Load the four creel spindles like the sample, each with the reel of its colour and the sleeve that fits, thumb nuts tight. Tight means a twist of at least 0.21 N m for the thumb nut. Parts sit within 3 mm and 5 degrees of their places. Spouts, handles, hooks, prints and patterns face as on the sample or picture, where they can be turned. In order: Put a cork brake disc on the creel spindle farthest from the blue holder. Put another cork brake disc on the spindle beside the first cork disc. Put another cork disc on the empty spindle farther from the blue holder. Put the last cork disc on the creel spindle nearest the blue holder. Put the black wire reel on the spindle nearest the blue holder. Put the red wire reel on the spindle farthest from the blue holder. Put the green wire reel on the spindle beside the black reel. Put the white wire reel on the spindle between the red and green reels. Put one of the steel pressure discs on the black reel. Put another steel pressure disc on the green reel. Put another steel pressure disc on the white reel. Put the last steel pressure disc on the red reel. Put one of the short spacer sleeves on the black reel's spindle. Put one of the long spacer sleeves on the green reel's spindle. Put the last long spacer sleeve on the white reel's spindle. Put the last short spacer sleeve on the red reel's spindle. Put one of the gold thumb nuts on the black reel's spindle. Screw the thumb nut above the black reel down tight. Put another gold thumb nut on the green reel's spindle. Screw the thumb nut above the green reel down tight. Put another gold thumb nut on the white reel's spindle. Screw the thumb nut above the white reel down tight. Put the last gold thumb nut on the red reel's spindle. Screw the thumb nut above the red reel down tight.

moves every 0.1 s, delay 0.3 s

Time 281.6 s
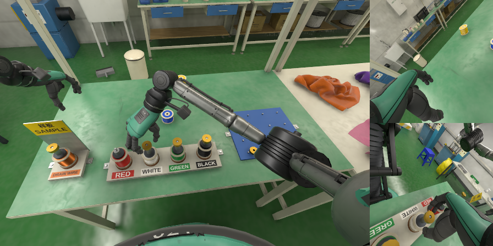C551 R473611319500600500421500439043t514516625i524574625m506574625r490541566l479539560e559579294 L400600359500600500483500401075t515498625i523409625m507409625r490460566l478461559e387560252 E492549

Rt500508500i500491500m500492500
Rt500512500i500488500m500488500
Rt500512500i500489500m500489500
Rt500501500i500499500m500500499
Rt501514495i498493497m500494496r500500499l500500499
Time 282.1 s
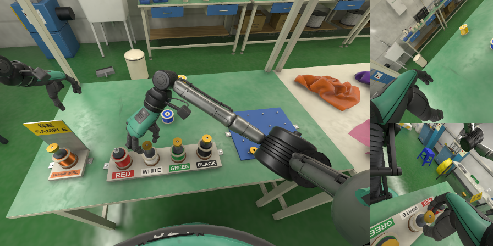C551 R473611319500600500421500439031t515523625i524569626m506569625r490541566l479539560e559579294 L400600359500600500483500401075t515498625i523409625m507409625r490460566l478461559e387560252 E492549

Rt503530488i497485494m500487493r500500497l500500497
Rt505539482i497479492m499481492
R500499500500502500500m499482492r500500497l501500497
R500499500500512500500t504538483i497477492m499480492r500500497l501501498
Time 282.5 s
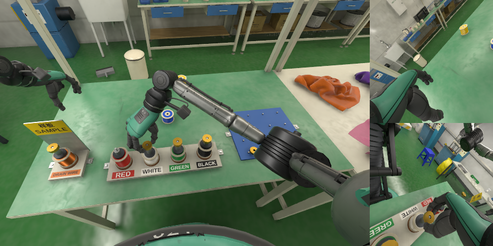C551 R473611319500600500421500439025t515526625i524567626m506567625r490541566l479539560e559579294 L400600359500600500483500401075t515498625i523409625m507409625r490460566l478461559e387560252 E492549

R500499500500523500500l501501498
R500499500500530500500r500500497l500500498
R500499500500532500500t505538482l500500498
R500499500500532500500r500501497l500500498
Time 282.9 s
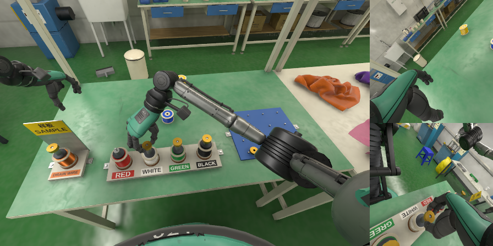C551 R474611319500600500418500443022t515529624i525566625m505565624r490540562l479539556e560580293 L400600359500600500483500401075t515498625i523409625m507409625r490460566l478461559e387560252 E492549

R500499500501532500500
R500499500501532500500r500501498l500501498
R500499499500531500500
R499499500500531500500m501482492r500501498
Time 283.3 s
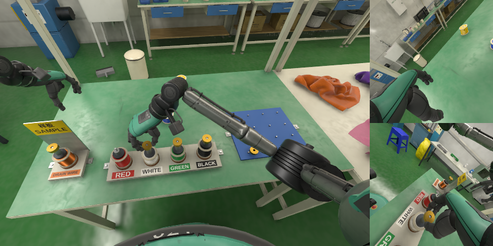C551 R473611319500600500401500488021t515528624i525565626m504564625r490541559l479540553e568586286 L400600359500600500483500401075t515498625i523409625m507409625r490460566l478461559e387560252 E492549

R499499500500530500500
R499499500500520500500
hold
hold
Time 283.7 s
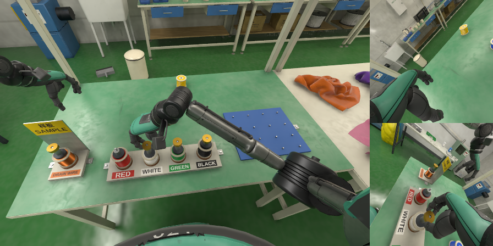C551 R474611319500600500403500526022t514528624i525565626m505564625r490542557l478541552e570589282 L400600359500600500483500401075t515498625i523409625m507409625r490460566l478461559e387560252 E492549

hold
R499499500500513499500
R499500500500526499500
R499500500500534500500t507539481r499501499l500501499
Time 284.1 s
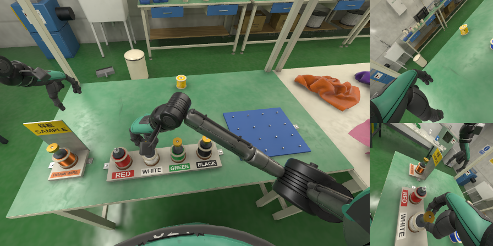C551 R473611319500600500409499542022t514528624i525565625m506565625r490542556l478541551e569590280 L400600359500600500483500401075t515498625i523409625m507409625r490460566l478461559e387560252 E492549

R499499500500535500500
R499500500500535499500
R499500500500535499500
R499499500500535499500t510540481m499482491
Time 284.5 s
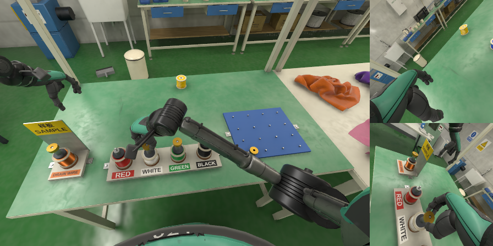C551 R473611319500600500425500566022t513528624i525564625m506565625r490542556l478541551e566593276 L400600359500600500483500401075t515498625i523409625m507409625r490460566l478461559e387560252 E492549

R500499500500533500500
R500499500500522500500t513540481
R500499500500510499500
hold
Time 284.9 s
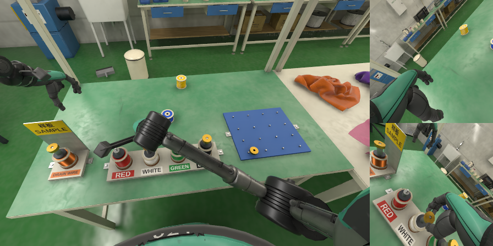C551 R473611319500600500463500593021t510528624i525563625m506565625r490543555l478542551e557597271 L400600359500600500483500401075t515498625i523409625m507409625r490460566l478461559e387560252 E492549

hold
Rt515540481m500481491
R500499501499495500500t508522493i497490496m500490496
R500499501499485500500t499500500i500499500m499500500e514497507
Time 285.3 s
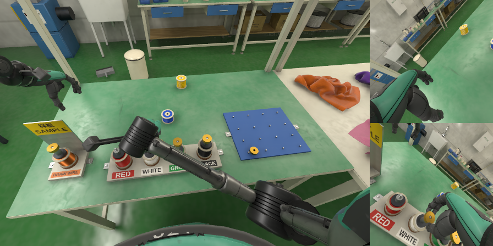C551 R473611319500600501482499598021t510528624i525563625m506565625r490543555l478542551e552597269 L400600359500600500483500401075t515498625i523409625m507409625r490460566l478461559e387560252 E492549

R500499500500476500500t499499500i500501500m499501500
R501500500500473500500t499499500i500502500m500502500
R501500500500472501500t499500499i500502500m500503500
R501500500500472501500t499499499i500502500m500503500
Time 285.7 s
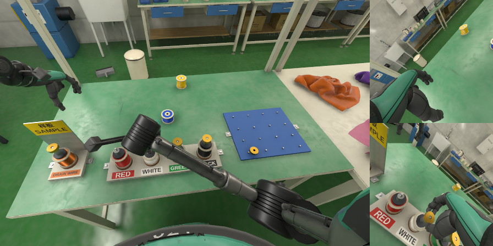C551 R473611319500600500473500596023t511526624i525564625m506565625r490543555l478542551e554597270 L400600359500600500483500401075t515498625i523409625m507409625r490460566l478461559e387560252 E492549

R500500500500472500500t501493500i499508500m500508500r500499504l500499503
R500500500500472500500t503494500m501506500
R501500500499478500500t504496501m501504500r500498507l501498506
R501499500499489501500t503500500i499502500r500499504l501499503
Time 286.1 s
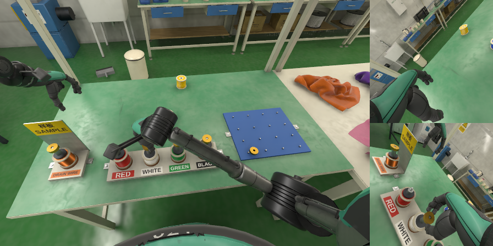C551 R473611319500600501436500576029t510524624i526567626m505569625r490543555l478542551e565594275 L400600359500600500483500401075t515498625i523409625m507409625r490460566l478461559e387560252 E492549

Rr500500502
Rt501501500r500500502l500500502
hold
Rr500500502
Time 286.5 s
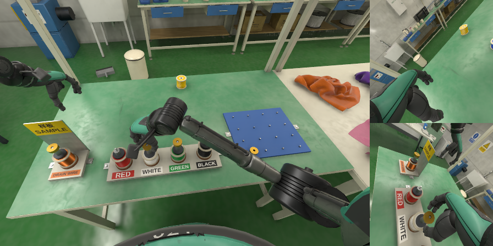C551 R474611319500600500419500558040t514519624i524574625m506574625r490541562l478540556e568592277 L400600359500600500483500401075t515498625i523409625m507409625r490460566l478461559e387560252 E492549

Rr500500502l500500502
Rt500505500i500494500m500494500r500499502l501499502
Rt500511500i500488500m500489500
Rt500511500i500487500m500488500
Rt500510500i500494500m500495500
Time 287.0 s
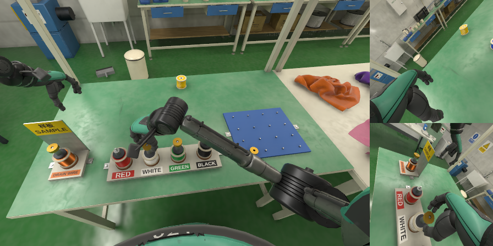C551 R473611319500600500419500559039t515520624i524574626m506574625r490541565l478540558e568592277 L400600359500600500483500401075t515498625i523409625m507409625r490460566l478461559e387560252 E492549

Rt501507498i499496498m500497498
Rt503523492i498488496m499490495r500501498l500500498
Rt505537483i497481492m499483491r500500497l501500497
Rt505540481i496479492m499481491
R499500500501505500500t505540481i496477491m500480491r500500497l501501497
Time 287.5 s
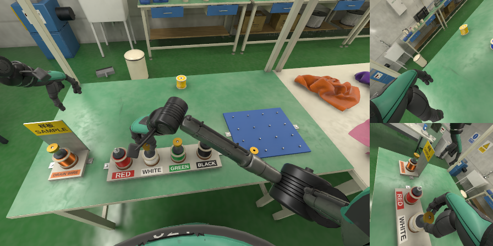C551 R473611319500600500419500559025t515526625i524566626m506566626r490540566l479539560e568592277 L400600359500600500483500401075t515498625i523409625m507409625r490460566l478461559e387560252 E492549

R499500500500514500500t505539482r500500497
R499500500500522500500l500500498
R499500499500526499500t506540481i495479492r500500497l500500498
R499500499500527499500
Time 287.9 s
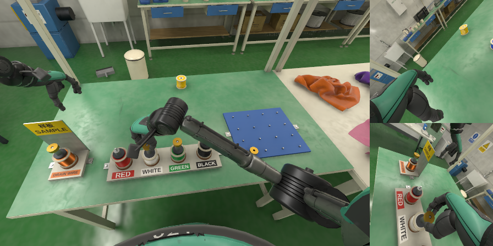C551 R473611319500600500420500560022t514528624i524565625m506565625r490540563l479539557e567593277 L400600359500600500483500401075t515498625i523409625m507409625r490460566l478461559e387560252 E492549

R499500500500526500500t512540481m497479490r500501497l500501498
R500500501500526500500
R501500501500526499500t518540482i497481493m497478490r500501498l500501498
R501499500500521499500
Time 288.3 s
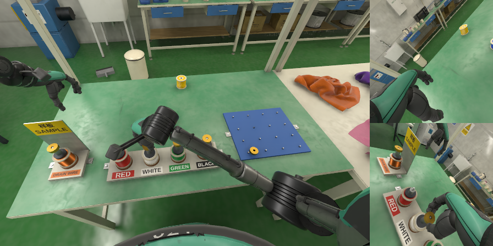C551 R473611319500600500443500582021t507528623i524563625m509566625r490540559l479540554e562595273 L400600359500600500483500401075t515498625i523409625m507409625r490460566l478461559e387560252 E492549

R500499500t521539482r500501499l500501499
R499500499500504500500t521538483i496483493l500501499e498499503
Rt522536484i495484494m495479490r500501499e500499503
Rt523535485i495485494m495480491r499501499
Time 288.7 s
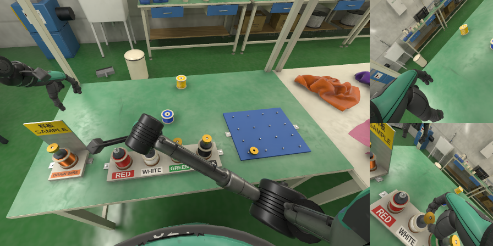C551 R473611319500600500473500596020t505528623i525562625m510566625r490541557l478541552e554597270 L400600359500600500483500401075t515498625i523409625m507409625r490460566l478461559e387560252 E492549

Rt516527491i497488496m496484493r500501499
Rt505510498i500495498m499495498r500500501
Rt498500500i501499500m501500500
Rt499499500i501500500m501501500
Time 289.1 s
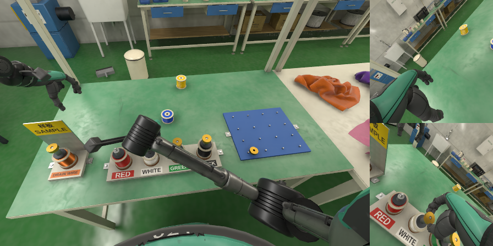C551 R473611319500600500476499597022t507527624i524563625m509566625r490542556l478542551e554597270 L400600359500600500483500401075t515498625i523409625m507409625r490460566l478461559e387560252 E492549

Rt500499500i500501500m502502500
Rt501499500i500502500m501502500
Rt503495500i500506500m500505500r500499501l500499501
Rt507490500i499512499m498510499r500498505l501498503
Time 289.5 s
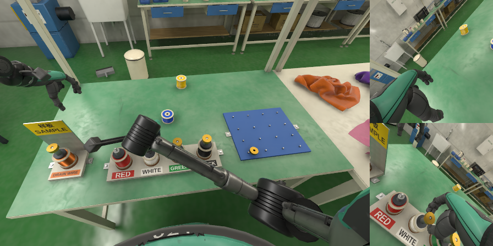C551 R473611319500600500477500597025t504526624i526564626m510567626r490542557l478542551e554597270 L400600359500600500483500401075t515498625i523409625m507409625r490460566l478461559e387560252 E492549

Rt508491501i499511500m497509500r500499504l501498505
Rt507495501m497504500
R501499500t504500500i499502500r500500502
Rt502501500i499500500r500500502l500500502
